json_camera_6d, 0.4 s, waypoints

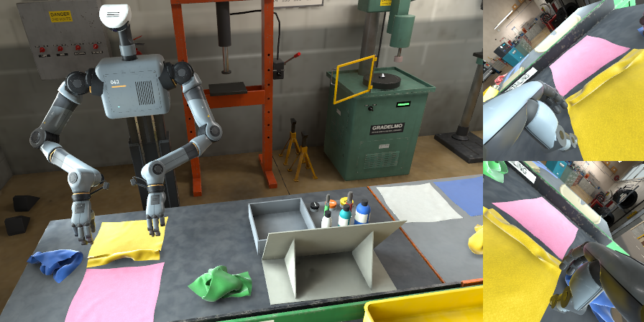R -575 283 1334, 3 87 49, 12 49 -87, 50, tips 17 14 123, 27 80 125, 6 80 124, -13 41 67. L -332 257 1358, 4 87 49, -13 -49 86, 50, tips 17 -13 124, 27 -80 125, 6 -80 125, -13 -40 67. Base. Camera 1782, -4 -87 -50
{"right": {"position": [-0.575, 0.283, 1.334], "rotation": [0.992, -0.087, 0.092, 0.123, 0.486, -0.865], "gripper": 0.050, "thumb": [0.017, 0.014, 0.123], "index": [0.027, 0.080, 0.125], "middle": [0.006, 0.080, 0.124], "ring": [-0.013, 0.041, 0.067]}, "left": {"position": [-0.332, 0.257, 1.358], "rotation": [-0.991, 0.098, -0.092, -0.128, -0.486, 0.865], "gripper": 0.050, "thumb": [0.017, -0.013, 0.124], "index": [0.027, -0.080, 0.125], "middle": [0.006, -0.080, 0.125], "ring": [-0.013, -0.040, 0.067]}, "base": [0.000, 0.000, 0.000]}

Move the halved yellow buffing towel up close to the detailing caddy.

{"right": {"position": [-0.574, 0.285, 1.338], "rotation": [0.992, -0.085, 0.093, 0.123, 0.481, -0.868], "gripper": 0.048, "thumb": [0.017, 0.017, 0.123], "index": [0.027, 0.079, 0.125], "middle": [0.006, 0.079, 0.124], "ring": [-0.013, 0.041, 0.066]}, "left": {"position": [-0.332, 0.260, 1.360], "rotation": [-0.991, 0.096, -0.093, -0.129, -0.484, 0.866], "gripper": 0.048, "thumb": [0.017, -0.016, 0.124], "index": [0.027, -0.079, 0.125], "middle": [0.006, -0.080, 0.124], "ring": [-0.013, -0.041, 0.066]}, "base": [0.000, 0.000, 0.001]}
